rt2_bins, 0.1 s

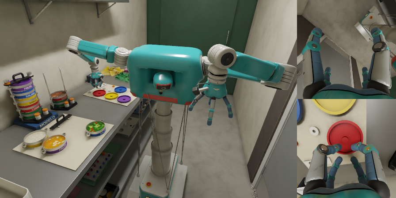R -138 -632 91, 0 -1 -100, 47 -88 1, 34, tips 0 -24 123, 23 0 123, 0 23 123, -23 0 123. L 407 278 341, 0 0 -100, 0 -100 0, 126, tips 0 73 123, 73 0 123, 0 -73 123, -73 0 123. Base. Camera 1011 236 696, -83 -29 -47, -33 95 0

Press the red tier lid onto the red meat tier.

0 127 130 126 127 128 127 186 128 128 128 128 128 128 128 128 128 128 128 128 128 128 128 128 128 128 0 128 128 128 128 128 128 128 128 128 128 128 128 128 128 128
